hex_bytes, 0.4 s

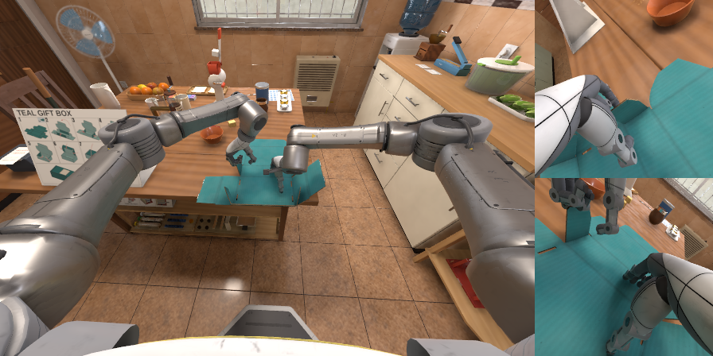R 38 556 506, -5 100 2, -17 -3 98, 104, tips 9 -10 133, 25 111 135, 6 113 135, -11 113 132. L -100 517 558, 24 97 -1, 97 -24 -6, 29, tips 15 -20 123, 16 -84 124, 6 -47 80, -11 -43 72. Base. Head 2 47. Camera 573, 0 74 68, 100 0 0

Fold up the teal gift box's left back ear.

7F88028038008008002078008008008008008008008008008008008008079837EC8087F3817BD980080080080A8157FD800800800800800800800800800800800
